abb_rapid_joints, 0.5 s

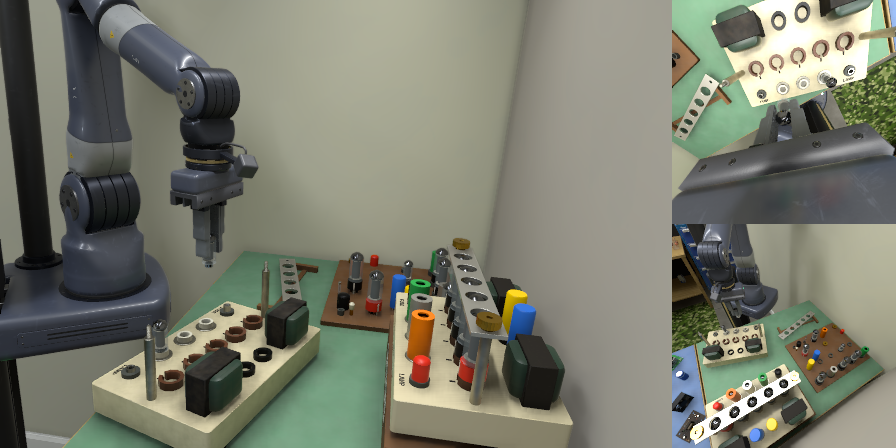R joints 64 6 106 0 68 -14, 196 -275 992, 1 0 -100, -77 -64 0, 19. Torso joints 449. Base. Camera 33 -991 1255, 44 85 -29, 89 -44 7
MoveAbsJ [63.9,5.7,106.3,0.2,67.7,-13.7], vmax, fine, tool0;
g_MoveTo 19.1;
Set_torso [448.8];
Set_base [0.0,0.0,0.0];

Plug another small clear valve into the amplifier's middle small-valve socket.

MoveAbsJ [72.4,14.1,114.1,-0.1,51.2,-20.9], vmax, fine, tool0;
g_MoveTo 0.4;
Set_base [0.2,0.2,0.0];
